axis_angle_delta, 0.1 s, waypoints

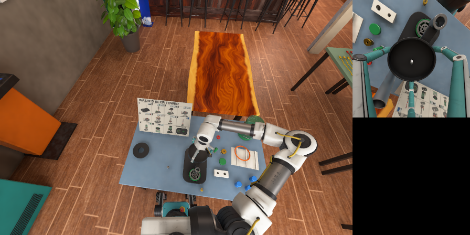R 417 -158 178, 0 0 -100, 12 99 0, 130, tips 0 -69 199, 62 37 200, -62 37 200. Base. Camera 110 -9 1114, 53 0 -85, -2 -100 0

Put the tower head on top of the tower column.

position: 0.0 0.0 0.3; rotation: -0.28 0.06 -0.96 0.5; gripper: 13.3; thumb: 0.0 -0.1 0.0; index: 0.2 0.1 0.0; middle: -0.1 0.1 0.0
base: 0.0 -0.1 0.0
